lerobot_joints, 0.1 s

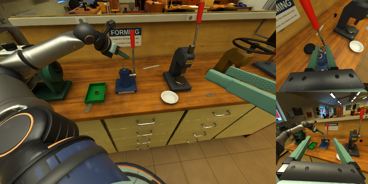R joints 50 15 -17 142 -114 77 31, 332 19 377, 35 93 -7, 90 -36 -24, 80. L joints 103 95 -86 118 -103 60 26, 477 429 229, 76 -1 -65, -2 -100 0, 21. Torso joints 352. Camera 103 50 494, 55 43 -72, 62 -79 0
{"right_j1.pos": 50.0, "right_j2.pos": 15.0, "right_j3.pos": -16.8, "right_j4.pos": 142.0, "right_j5.pos": -113.6, "right_j6.pos": 76.8, "right_j7.pos": 31.5, "right_grip.pos": 100, "left_j1.pos": 102.6, "left_j2.pos": 94.6, "left_j3.pos": -85.8, "left_j4.pos": 118.2, "left_j5.pos": -103.3, "left_j6.pos": 59.8, "left_j7.pos": 26.4, "left_grip.pos": 26, "t1.pos": 352.2}

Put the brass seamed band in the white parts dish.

{"right_j1.pos": 50.1, "right_j2.pos": 15.0, "right_j3.pos": -16.8, "right_j4.pos": 142.0, "right_j5.pos": -113.6, "right_j6.pos": 76.8, "right_j7.pos": 31.5, "right_grip.pos": 100, "left_j1.pos": 100.1, "left_j2.pos": 89.2, "left_j3.pos": -86.2, "left_j4.pos": 121.3, "left_j5.pos": -108.7, "left_j6.pos": 59.0, "left_j7.pos": 34.6, "left_grip.pos": 0, "t1.pos": 352.1}
